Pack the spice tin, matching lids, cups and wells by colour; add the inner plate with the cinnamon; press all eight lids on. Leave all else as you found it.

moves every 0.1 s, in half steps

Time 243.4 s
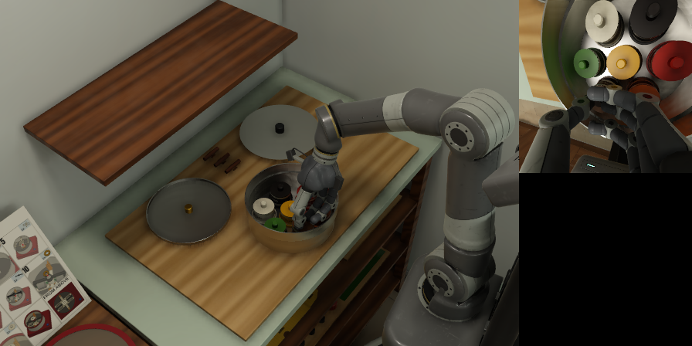C547 R520811500478595477565532569009t500470681i530483652m500502669r470484652e590692454

R500526498
R500520500
R502510500
R502502500
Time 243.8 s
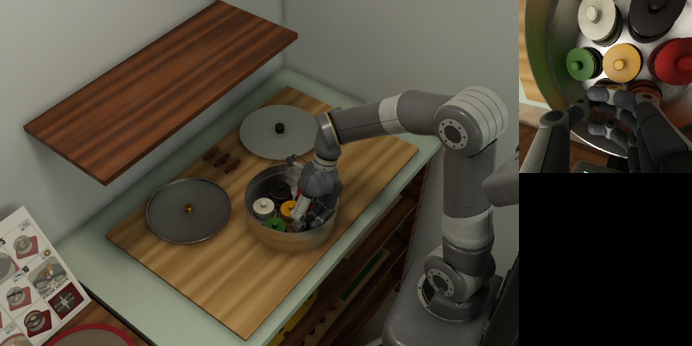C547 R520815500478595477565532569009t500469681i530483652m500502668r470484652e588692456

hold
Rm500490498
Rt500489499
Rt500481499m500491499
Rt500483498m500489497
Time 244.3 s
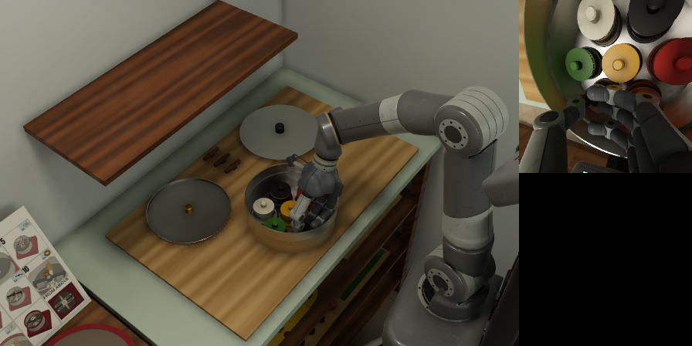C547 R520816500478595477565532569013t500458680i530483652m500495668r470484652e588692456

Rt500483497m500490495r500501500
R500502498500500500500t500481497m500494495
Rt500489499m500499496
Rt500495500m500506499r500502500
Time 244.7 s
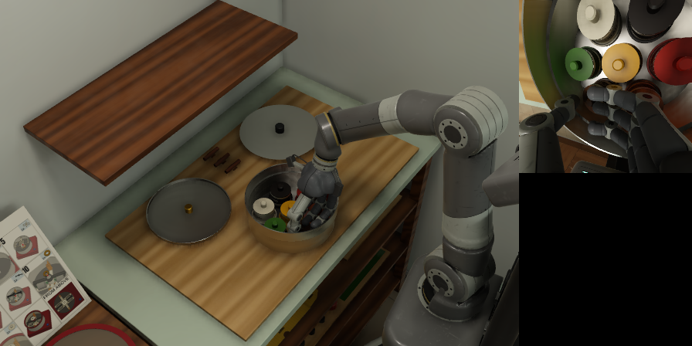C547 R520816500478595477565531569024t500442678i530483652m500490664r470484651e588692456

Rm500509501r500502500
Rt500501501m500511504r500501501
Rm500512507
Rm500507506r500500503
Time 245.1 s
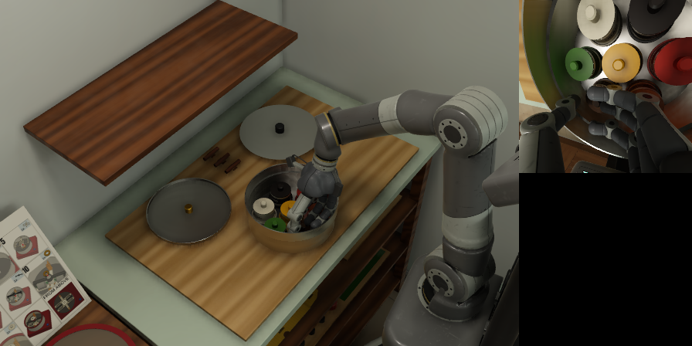C547 R520816500478595477565532569036t500443679i530483652m500503669r470485652e588692456

Rm500500503r500499502
Rm500493499r500498501
R500498500m500492498r500497498
R502488502t500499499m500491497r500497497
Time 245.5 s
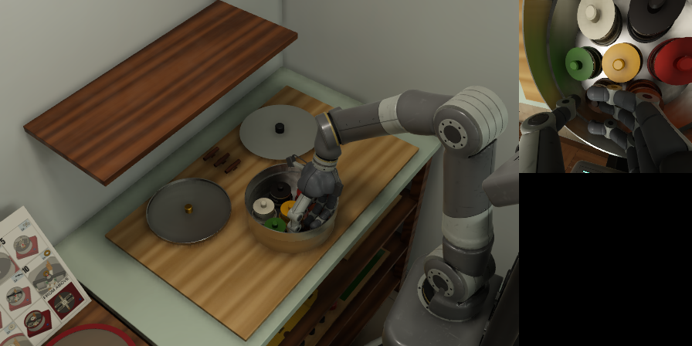C547 R520816500478595477565532569032t500443679i530483652m500499669r470483653e588692456

R504474503m500490495r500498496
R502460502m500491494r500501499
R495452503500502500500t500501500m500497496
R475460506500510500500t500505499m500503501
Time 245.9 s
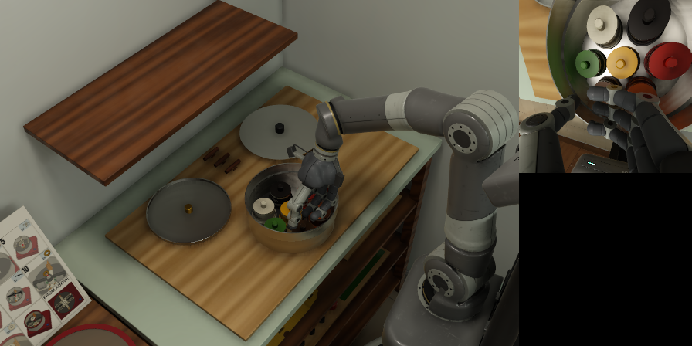C547 R519806501477595478567532568023t500443678i530483652m500490663r470483651e591692452

R452472509500520498500t500508499m500506503r500501501
R430482512500528498500t500508498
R417484516500534500500t500506499m500503502
R413484518500538500500t500504499m500502501
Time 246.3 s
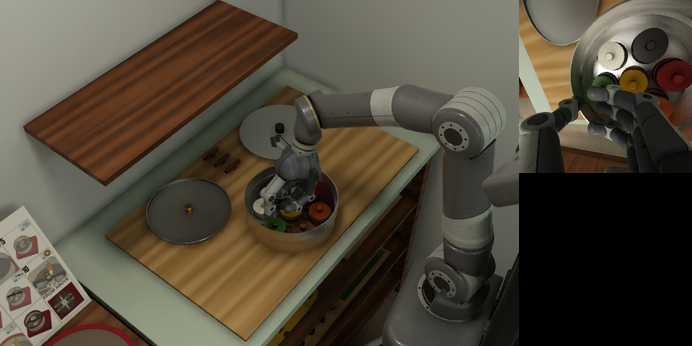C547 R503802504474595483581531551021t500451677i530483652m500495667r470483651e587692455

R413488518502538498500
R413490518502538498500
R411492517502538498500
R413498518502538498500
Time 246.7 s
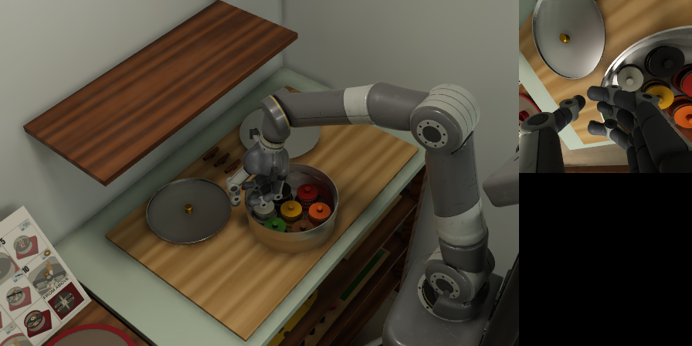C547 R484800509473596492593528525020t500452676i530483652m500496667r470483651e578695461

R415506518502538498500
R418518518500538500500
R424530519500538500500e442526526
R430544520502538498500e438530523
